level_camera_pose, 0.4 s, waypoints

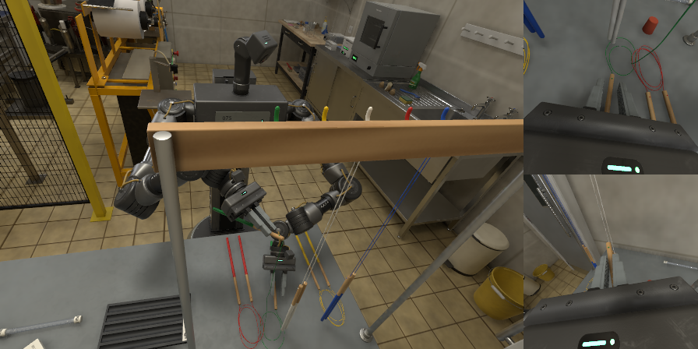R 80 517 417, 70 30 -65, -68 0 -73, 8. L 163 883 443, 1 63 -78, -100 0 -2, 25. Base. Camera 922, 8 63 77, 99 -12 0
R520629354570530435432500427008 L541721361501563422400500498025 B500500500

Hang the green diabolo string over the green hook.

R520629354570530435432500427000 L540726361502564424400500497025
